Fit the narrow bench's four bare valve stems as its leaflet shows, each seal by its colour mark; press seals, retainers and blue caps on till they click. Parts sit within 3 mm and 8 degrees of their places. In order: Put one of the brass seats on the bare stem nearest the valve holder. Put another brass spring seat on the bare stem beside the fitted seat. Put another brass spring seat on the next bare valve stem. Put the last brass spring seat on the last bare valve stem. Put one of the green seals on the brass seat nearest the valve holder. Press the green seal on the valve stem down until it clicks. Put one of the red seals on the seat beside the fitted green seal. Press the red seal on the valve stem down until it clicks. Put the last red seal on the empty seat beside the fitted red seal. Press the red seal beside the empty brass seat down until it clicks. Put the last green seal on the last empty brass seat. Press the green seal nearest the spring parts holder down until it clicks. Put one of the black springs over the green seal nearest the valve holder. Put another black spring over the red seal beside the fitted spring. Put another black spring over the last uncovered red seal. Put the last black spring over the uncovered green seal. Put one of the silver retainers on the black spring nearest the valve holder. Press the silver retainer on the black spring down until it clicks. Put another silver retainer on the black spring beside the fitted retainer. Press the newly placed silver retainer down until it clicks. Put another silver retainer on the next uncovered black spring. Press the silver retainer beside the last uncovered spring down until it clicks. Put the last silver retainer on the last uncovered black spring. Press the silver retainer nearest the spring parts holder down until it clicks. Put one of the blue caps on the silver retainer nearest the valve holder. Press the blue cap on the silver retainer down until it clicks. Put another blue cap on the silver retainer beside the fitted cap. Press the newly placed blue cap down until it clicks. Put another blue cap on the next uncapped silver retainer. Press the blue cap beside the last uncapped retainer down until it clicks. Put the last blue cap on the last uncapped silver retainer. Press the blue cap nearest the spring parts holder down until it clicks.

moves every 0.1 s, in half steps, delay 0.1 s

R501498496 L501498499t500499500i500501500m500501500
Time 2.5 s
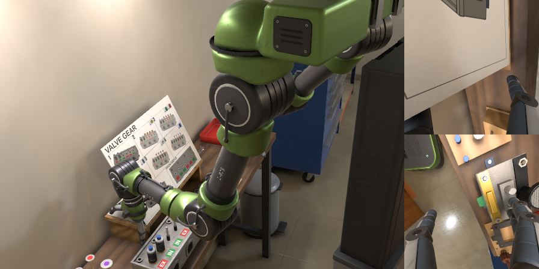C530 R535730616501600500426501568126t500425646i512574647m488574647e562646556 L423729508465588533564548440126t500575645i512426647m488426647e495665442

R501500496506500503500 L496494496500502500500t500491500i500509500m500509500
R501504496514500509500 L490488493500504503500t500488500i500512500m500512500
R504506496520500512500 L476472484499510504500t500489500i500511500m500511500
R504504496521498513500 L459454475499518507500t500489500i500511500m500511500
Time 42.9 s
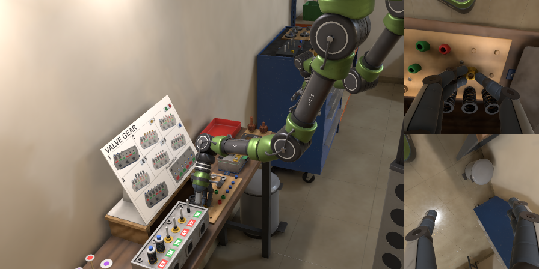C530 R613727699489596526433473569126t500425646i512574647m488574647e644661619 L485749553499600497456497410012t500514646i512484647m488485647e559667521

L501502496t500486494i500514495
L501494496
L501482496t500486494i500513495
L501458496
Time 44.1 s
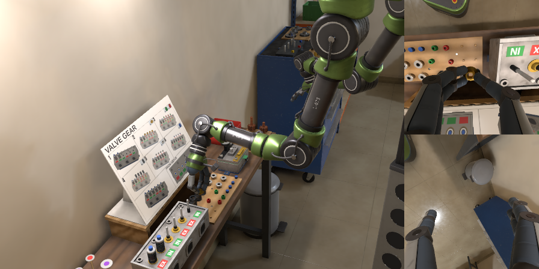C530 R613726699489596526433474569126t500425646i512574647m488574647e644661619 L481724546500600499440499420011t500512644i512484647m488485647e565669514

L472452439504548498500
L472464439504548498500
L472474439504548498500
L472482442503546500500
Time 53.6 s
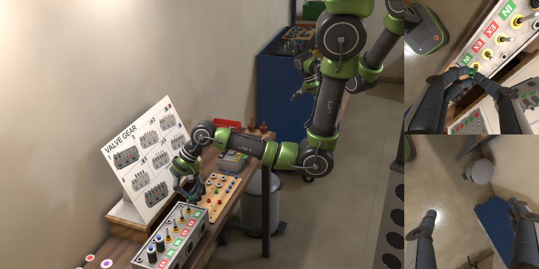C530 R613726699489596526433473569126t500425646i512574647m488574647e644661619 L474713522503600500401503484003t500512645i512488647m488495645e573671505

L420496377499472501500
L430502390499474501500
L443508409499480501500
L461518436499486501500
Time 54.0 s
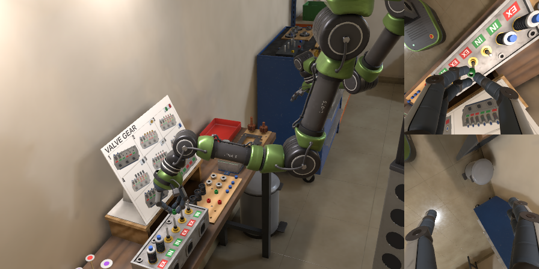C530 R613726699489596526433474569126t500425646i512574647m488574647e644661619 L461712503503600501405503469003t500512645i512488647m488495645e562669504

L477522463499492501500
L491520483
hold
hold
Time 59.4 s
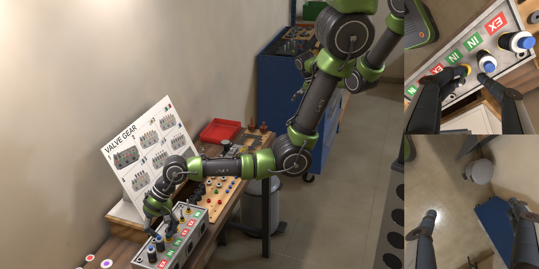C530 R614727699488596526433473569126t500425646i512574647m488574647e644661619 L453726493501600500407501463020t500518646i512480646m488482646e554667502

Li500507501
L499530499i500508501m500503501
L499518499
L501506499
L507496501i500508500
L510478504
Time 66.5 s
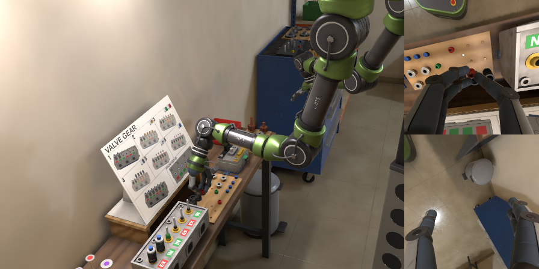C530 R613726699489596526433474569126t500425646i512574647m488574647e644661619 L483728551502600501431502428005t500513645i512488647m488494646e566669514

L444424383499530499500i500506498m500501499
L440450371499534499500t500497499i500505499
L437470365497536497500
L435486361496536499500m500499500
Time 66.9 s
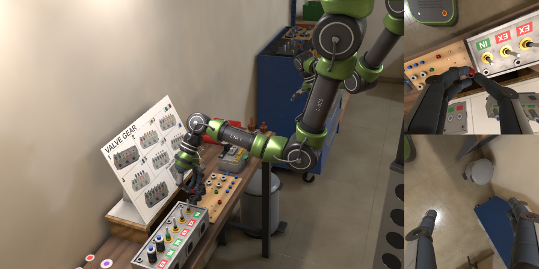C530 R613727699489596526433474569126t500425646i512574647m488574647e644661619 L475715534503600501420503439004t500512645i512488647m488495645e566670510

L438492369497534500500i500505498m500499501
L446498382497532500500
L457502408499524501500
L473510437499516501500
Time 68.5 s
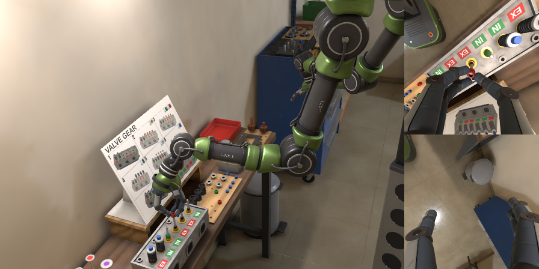C530 R613726699489596526433474569126t500425646i512574647m488574647e644661619 L461716506504600498407503462005t500512645i512488647m488494646e561669505

hold
L503504497501500496500
L503508497501500493500
L501518496501500493500
L500528497
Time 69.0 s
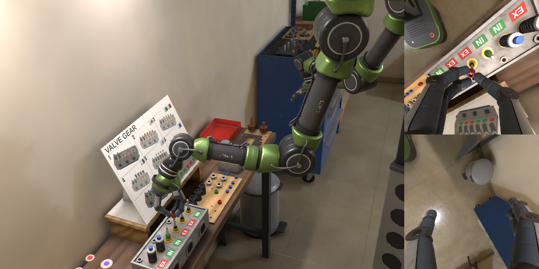C530 R613726699489596526433474569126t500425646i512574647m488574647e644661619 L461717506506600498407505462005t500512645i512488647m488494646e560669505

L501542499500500497500
L501552499
L503552500
L503542500
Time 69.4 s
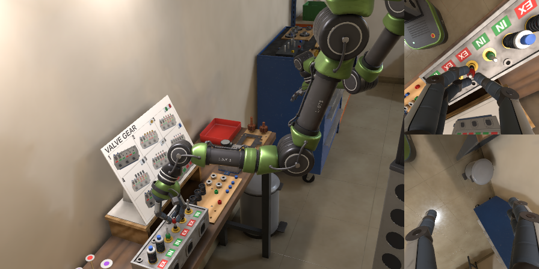C530 R613726699489596526433474569126t500425646i512574647m488574647e644661619 L461723506508600498408507462005t500512645i512488647m488494646e559668505

L503526500
hold
L501504499
hold
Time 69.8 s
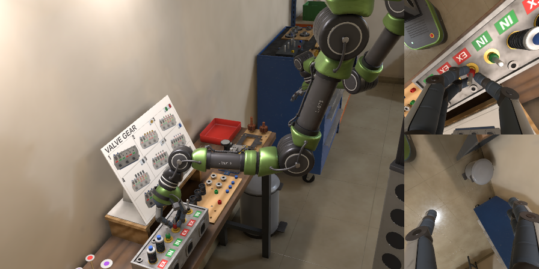C530 R613726699489596526433474569126t500425646i512574647m488574647e644661619 L461727506508600498408507462005t500512645i512488647m488494646e559668505

hold
Lt500499500
Li500501500
Lt500501500i500499500m500499500
Lt500502500i500498500m500497500
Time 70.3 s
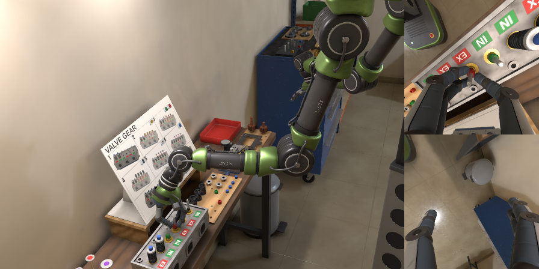C530 R613726699489596526433474569126t500425646i512574647m488574647e644661619 L461728506508600498408507462005t500513646i512488647m488494646e559668505

Lt500504500i500497500m500496500
Lt500505500i500496500m500495500
Lm500492501
Lt500502500i500498499
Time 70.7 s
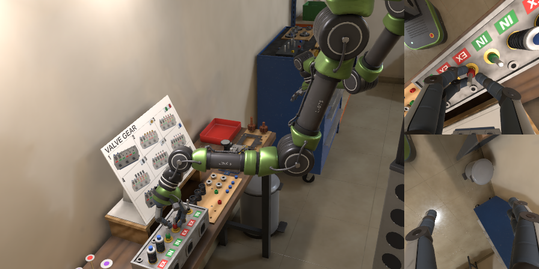C530 R613726699489596526433474569126t500425646i512574647m488574647e644661619 L461728506508600498408507462012t500516646i512485648m488491646e559668505

Lm500495500
Lm500497500
hold
L503490497502500504500
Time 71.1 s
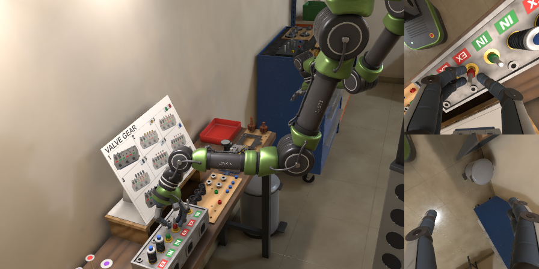C530 R613726699489596526433474569126t500425646i512574647m488574647e644661619 L461728506508600498408507462018t500518646i512483647m488484646e559668505

L501484493502500510500
L492478488503500514500
L485478484503500514500
L481492485
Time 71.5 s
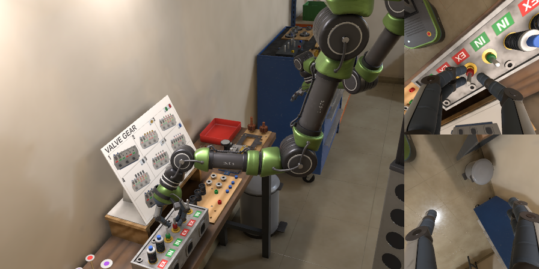C530 R613726699489596526433474569126t500425646i512574647m488574647e644661619 L460726505503600499407503463018t500518646i512483647m488483646e561669505

L485508489
L491522495500500503500
L496528496
L500534497i500502500
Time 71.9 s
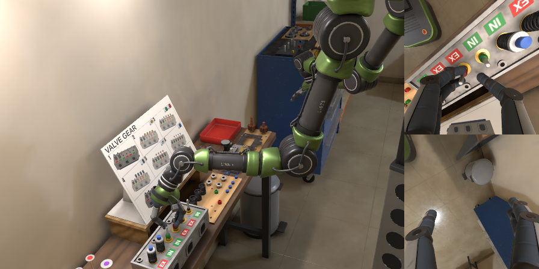C530 R613726699489596526433473569126t500425646i512574647m488574647e644661619 L458726504500600500407500463020t500518646i512481647m488482647e560669504

L499536499
L497536497i500503501m500502501
Li500503501
hold
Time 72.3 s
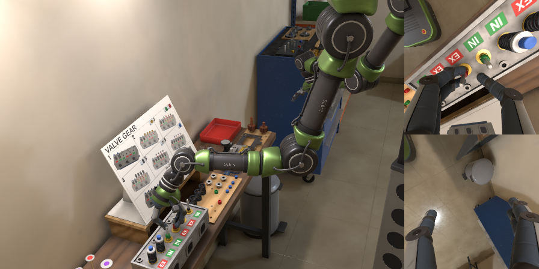C530 R614727699488596526433473569126t500425646i512574647m488574647e644661619 L458726504500600500407500463019t500518646i512481646m488482646e560668504

hold
L497522497i500504502m500502502
L499510499
L503498500i500505502
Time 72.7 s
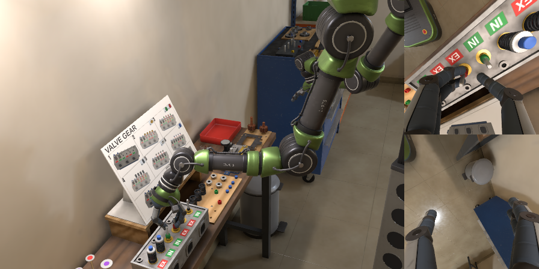C530 R614727699488596526433473569126t500425646i512574647m488574647e644661619 L458726504501600500407501463020t500518646i512481646m488482646e559668504

L511486502
L514466505i500505500
L517446511
L530428530
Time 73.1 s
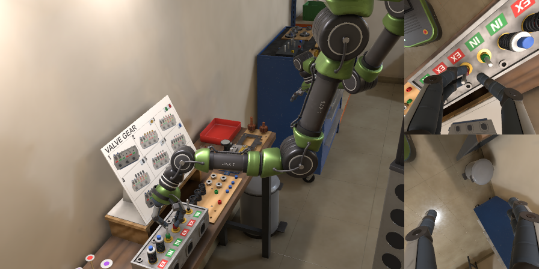C530 R613726699489596526433474569126t500425646i512574647m488574647e644661619 L459724504501600500407500463017t500518646i512485648m488484648e561669504

L547426555i500501499m500499499
L566444582i500500499
L578468604501500499500i500498499
L585490617i500497500
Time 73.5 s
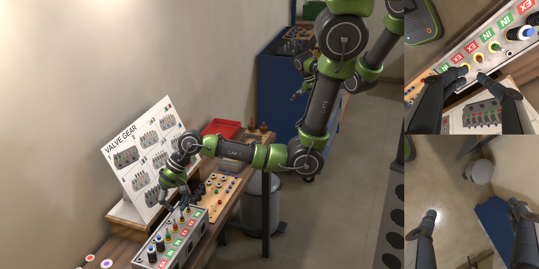C530 R613726699489596526433473570126t500425646i512574647m488574647e644661619 L466714513500600500407499463016t500518646i512486647m488484647e566670505

L590504621
L590520621
L588538617501500496500i500499500
L584560610
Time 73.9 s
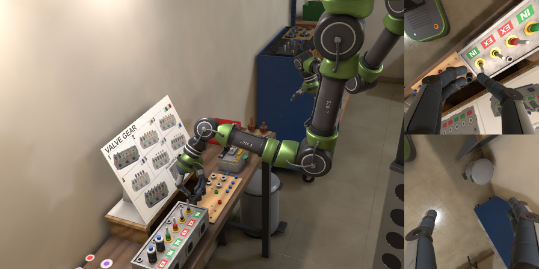C530 R613726699489596526433474569126t500425646i512574647m488574647e644661619 L479715532500600500407500463018t500518646i512484647m488483647e574671506

L576578603
L572594596
L567600589
L560598580
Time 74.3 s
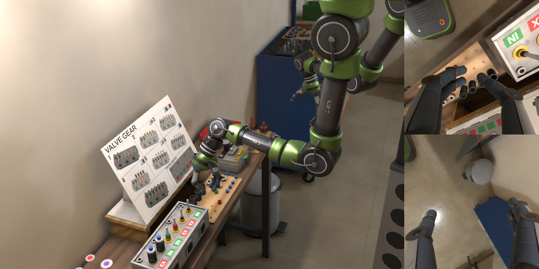C530 R613726699489596526433474569126t500425646i512574647m488574647e644661619 L491727548502600500407501462018t500518646i512483647m488483647e578671506

L552588567
L536572547
L522554526
L510534509
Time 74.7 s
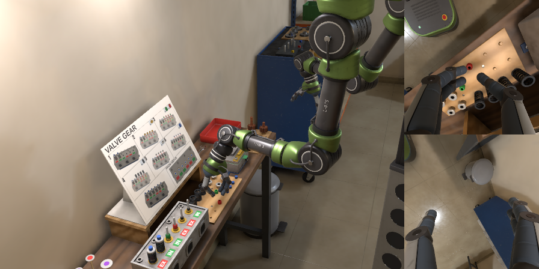C530 R613726699489596526433474569126t500425646i512574647m488574647e644661619 L499740559502600500407502463018t500518646i512483647m488483647e578671508

hold
hold
L501500499501500499500
hold
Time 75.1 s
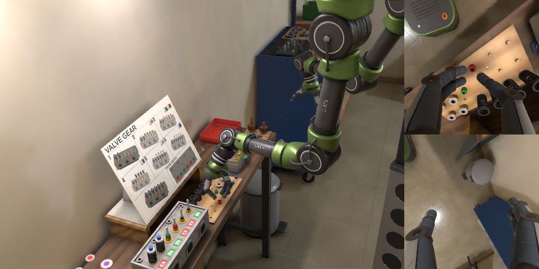C530 R613726699489596526433473569126t500425646i512574647m488574647e644661619 L500743560502600500407502463018t500518646i512483647m488483647e577671508

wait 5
L499500499
hold
hold
L500498497
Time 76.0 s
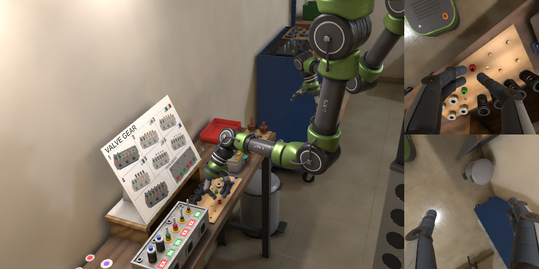C530 R613726699489596526433474569126t500425646i512574647m488574647e644661619 L499743560503600500407503463018t500518646i512483647m488483647e577671508

hold
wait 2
L501504499
L501512499
L501524499
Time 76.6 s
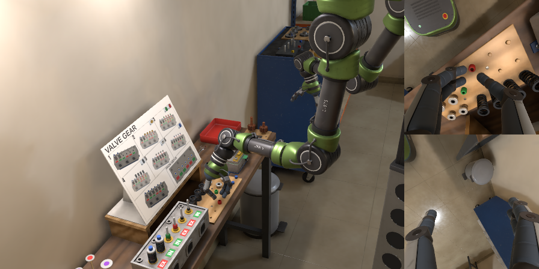C530 R613726699489596526433474569126t500425646i512574647m488574647e644661619 L499744560503600500407503462018t500518646i512483647m488483647e577671508

L500532497
L500530497
L500524497
L501514499
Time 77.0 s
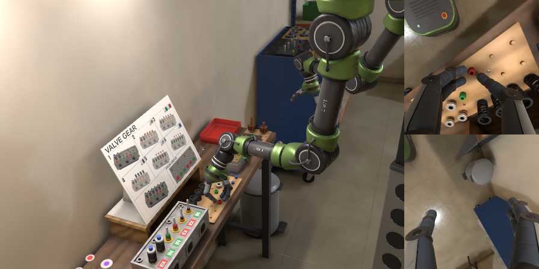C530 R613727699489596526433474569126t500425646i512574647m488574647e644661619 L499748559503600500407503462018t500518646i512483647m488483647e576671509

hold
hold
hold
Lt500496500i500505500m500504500
L501502499t500495500m500505500
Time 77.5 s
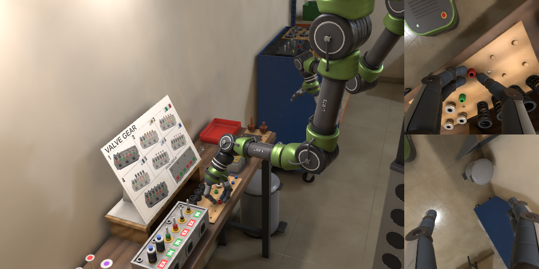C530 R613726699489596526433473569126t500425646i512574647m488574647e644661619 L499749559502600500407502463018t500518646i512483647m488483647e576671509

Lt500495500i500505500m500505500
Lt500495500i500506500m500505500
Lt500497500i500503500m500505500
Lt500500499i500500499m500505500
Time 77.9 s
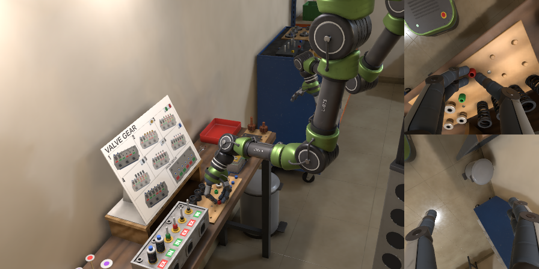C530 R613726699489596526433474569126t500425646i512574647m488574647e644661619 L499749560502600500407502463009t500514646i512488647m488489647e576671509

Li500500499m500505500
Lt500498500i500503499m500501500
Lt500495499i500506499m500502499
Lt500493498i500507498m500502498
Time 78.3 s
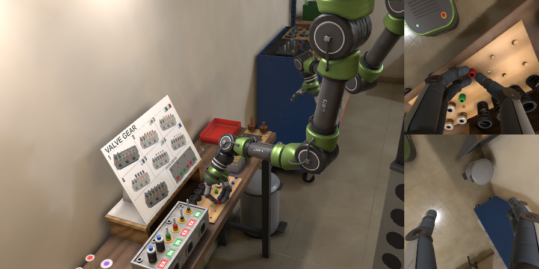C530 R613727699489596526433474569126t500425646i512574647m488574647e644661619 L499749560502600500407502463007t500514645i512488647m488493647e576671509

L503500497
L501492496
L500480494
L489462485
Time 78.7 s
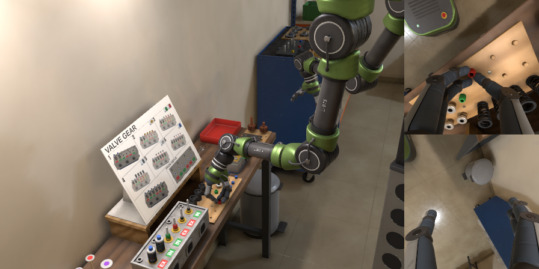C530 R613727699489596526433474569126t500425646i512574647m488574647e644661619 L499749559503600500407503463003t500512645i512488647m488495645e576671509

L479442473
L467422456
L457408441499500499500
L449398431500500497500
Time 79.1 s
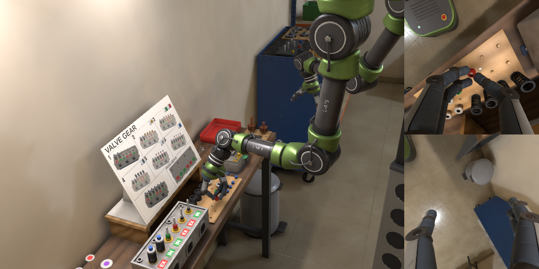C530 R613726699489596526433474569126t500425646i512574647m488574647e644661619 L496740555503600501407503463003t500512645i512488647m488495645e577671508

L446396426498500496500
L443398423
L439404419497500497500
L433416411497500497500
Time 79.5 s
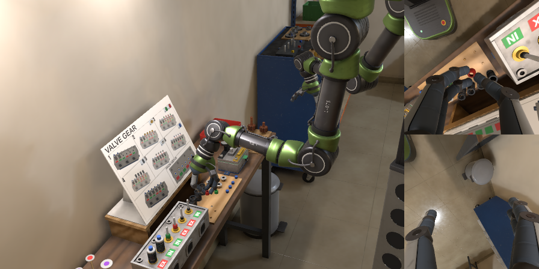C530 R613726699489596526433474569126t500425646i512574647m488574647e644661619 L487724544504600500407504462003t500512645i512488647m488495645e576671507

L425430404497500497500
L422452398498500496500
L422470396498500496500
L431488407
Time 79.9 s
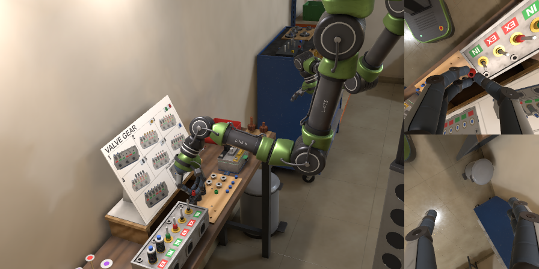C530 R613726699489596526433473569126t500425646i512574647m488574647e644661619 L476714530507600499408506462003t500512645i512488647m488495645e570671508

L443498420497500497500
L461508445
L477516466
hold
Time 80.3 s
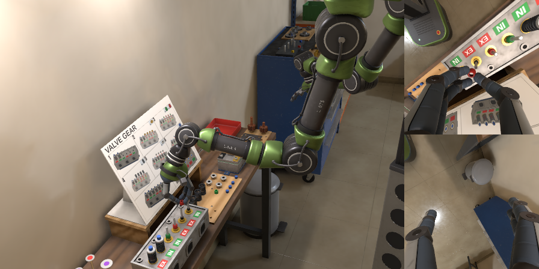C530 R613726699489596526433474569126t500425646i512574647m488574647e644661619 L467714518509600498408507462003t500512645i512488647m488495645e563669507

hold
hold
L501500499
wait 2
L503506500497500500500
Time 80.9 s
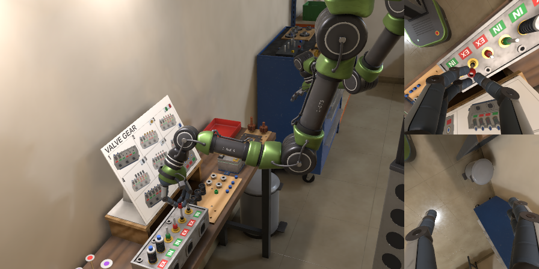C530 R613726699489596526433474569126t500425646i512574647m488574647e644661619 L466716517508600498408507462003t500512645i512488647m488495645e562669507

L501510501496500499500
L501520501496500499500
L501528499
L501544499t500496499i500507497
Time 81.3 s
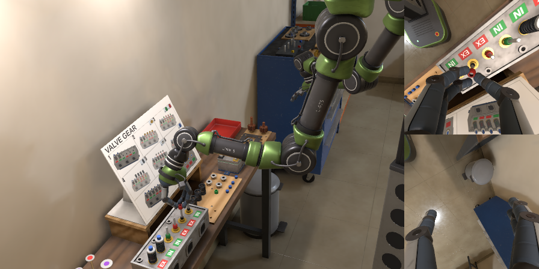C530 R613726699489596526433474569126t500425646i512574647m488574647e644661619 L466717517509600496408507462003t500512645i512488647m488495645e562669507

L501552499
L501552499
L501540499
L501524499
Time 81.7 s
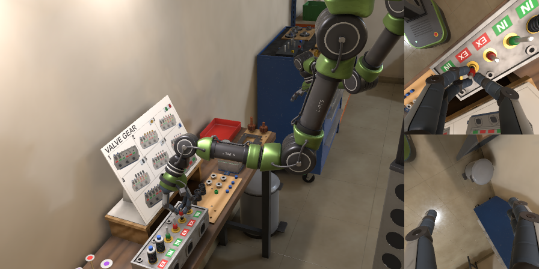C530 R613726699489596526433473569126t500425646i512574647m488574647e644661619 L466724517509599496408507462003t500512645i512488647m488495645e562669507

L501512499
hold
hold
hold
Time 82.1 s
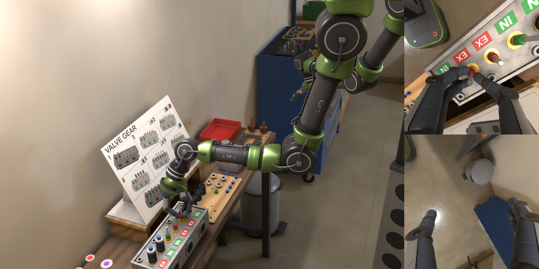C530 R613726699489596526433474569126t500425646i512574647m488574647e644661619 L466727517509600496408507462003t500512645i512488647m488495645e562669507

Lt500498499i500506498
Lt500499500i500502499
Lt500501500i500499500m500499500
Lt500502500i500498500m500497500
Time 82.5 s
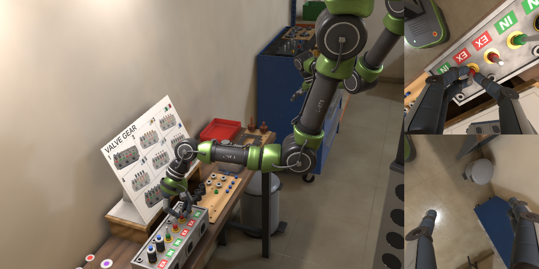C530 R613726699489596526433474569126t500425646i512574647m488574647e644661619 L466728517509600496408507462004t500512645i512487647m488495645e562669507

Lt500504500i500497500m500496500
Lt500505500i500496500m500495500
Lm500492501
Lm500492501
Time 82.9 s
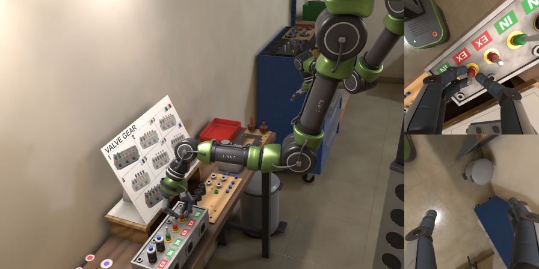C530 R613726699489596526433474569126t500425646i512574647m488574647e644661619 L466728517509600496408507462012t500516645i512484647m488491645e562669507

Lm500494501
Li500500499m500496501
hold
L501492496502500504500
L500484492505500510500
